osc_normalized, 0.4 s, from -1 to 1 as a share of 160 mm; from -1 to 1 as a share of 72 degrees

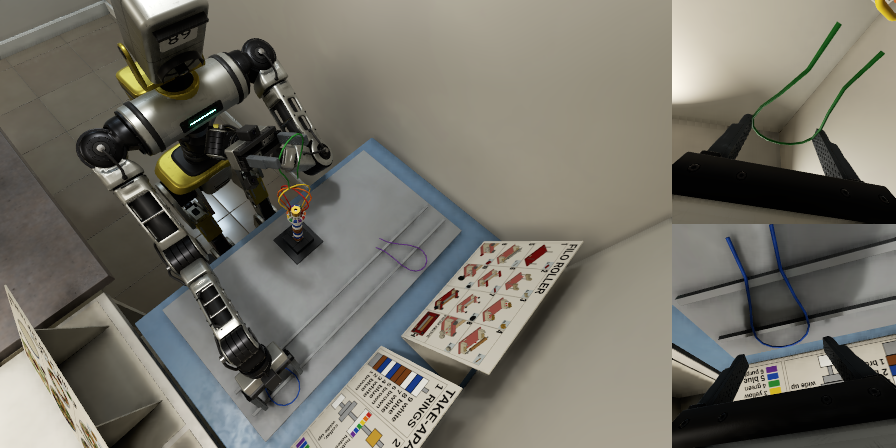R 675 -280 66, 50 -1 -87, 2 100 0, 100. L 403 26 450, 85 27 45, -18 96 -22, 80. Base. Camera 734 -232 984, -26 35 -90, 72 69 6

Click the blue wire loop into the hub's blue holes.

[0.000, 0.000, 0.000, 0.000, 0.000, 0.000, -0.81, 0.003, 0.004, -0.157, 0.000, 0.000, 0.000, -0.28, 0.000, 0.000, 0.000]
